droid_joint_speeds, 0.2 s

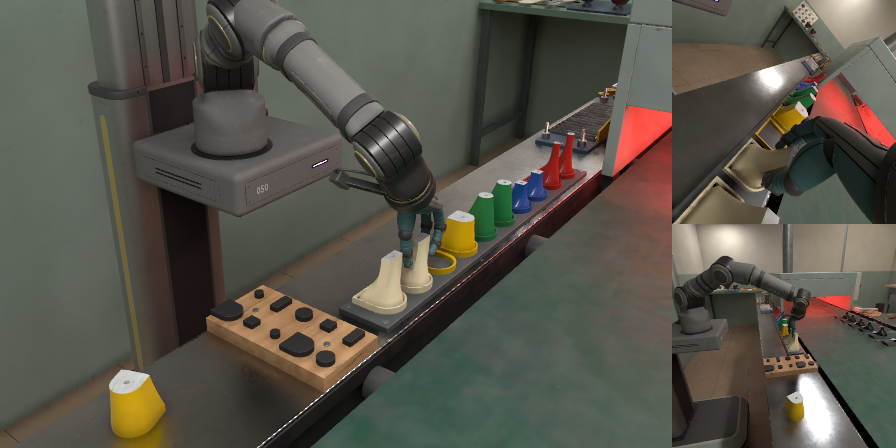R joints 39 59 30 63 9 76 -112, 528 -97 821, -1 0 -100, 0 100 0, 34, tips 13 15 105, 20 62 105, 5 61 106. Torso joints 483. Base. Camera 966 -828 1277, -56 70 -44, 78 62 0

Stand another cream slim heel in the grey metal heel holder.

[0.01, -0.13, 0.03, 0.00, 0.02, 0.11, 0.06, 0.47, 0.000, -0.022, 0.000, 0.000, 0.023, 0.000, 0.000, 0.023, 0.000, 0.000, 0.000, 0.000, 0.00]
